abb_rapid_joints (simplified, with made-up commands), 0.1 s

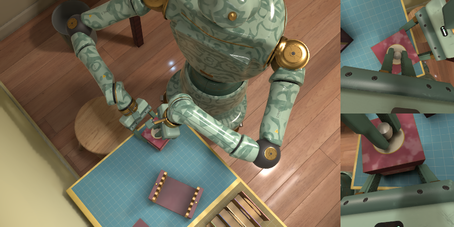R joints 75 50 -75 117 -109 56 -38, 482 -66 22, 11 71 -70, 99 -15 1, 76. L joints 94 18 -77 113 -145 103 9, 487 -33 91, 27 -30 -92, -77 -64 -2, 18. Torso joints 199. Base. Camera 748 167 1310, -26 -15 -95, -49 87 0
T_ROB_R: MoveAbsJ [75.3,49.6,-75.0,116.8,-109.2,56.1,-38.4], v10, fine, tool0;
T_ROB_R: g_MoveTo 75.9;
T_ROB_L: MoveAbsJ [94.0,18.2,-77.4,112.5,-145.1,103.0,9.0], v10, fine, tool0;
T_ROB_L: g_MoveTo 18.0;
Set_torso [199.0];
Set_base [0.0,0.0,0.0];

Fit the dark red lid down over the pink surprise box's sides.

T_ROB_R: MoveAbsJ [75.3,49.5,-75.0,116.5,-108.9,56.1,-38.6], v20, fine, tool0;
T_ROB_R: g_MoveTo 67.0;
T_ROB_L: MoveAbsJ [93.3,18.4,-77.8,112.6,-145.6,102.4,9.1], v30, fine, tool0;
T_ROB_L: g_MoveTo 8.1;
Set_base [0.0,0.1,0.0];
